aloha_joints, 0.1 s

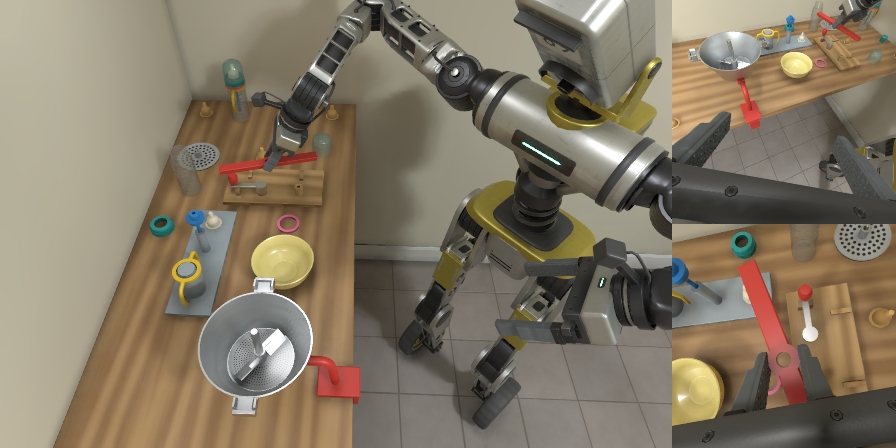R joints 46 103 -57 124 -116 65 71, 366 -485 165, 38 -30 -87, -62 -78 0, 30. L joints 56 61 -22 127 -72 78 -16, 369 142 351, 26 -74 -62, -96 -25 -10, 110. Torso joints 475. Camera 778 220 896, -42 -48 -77, -76 65 1
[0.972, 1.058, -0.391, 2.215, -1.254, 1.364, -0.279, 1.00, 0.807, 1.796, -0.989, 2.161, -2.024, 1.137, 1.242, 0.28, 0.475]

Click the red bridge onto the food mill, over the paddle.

[0.972, 1.058, -0.391, 2.214, -1.255, 1.364, -0.280, 1.00, 0.835, 1.668, -0.883, 2.154, -1.992, 1.247, 1.113, 0.19, 0.475]
